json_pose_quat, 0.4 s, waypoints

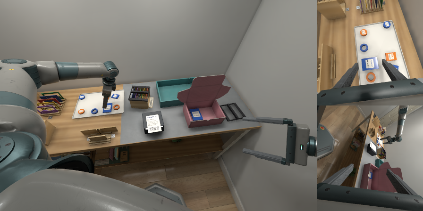R 474 -225 240, 17 84 -52, 60 33 73, 128. L 520 561 78, -18 34 -92, 88 48 0, 91. Base. Head 21 51. Camera 125 27 734, 58 23 -78, 36 -93 0
{"right": {"position": [0.474, -0.225, 0.240], "rotation": [0.084, -0.318, -0.812, -0.482], "gripper": 0.128}, "left": {"position": [0.520, 0.561, 0.078], "rotation": [0.170, -0.501, -0.843, -0.101], "gripper": 0.091}, "base": [0.000, 0.000, 0.000], "head": [0.369, 0.896]}

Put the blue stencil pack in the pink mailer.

{"left": {"position": [0.516, 0.567, 0.023]}, "head": [0.367, 0.896]}
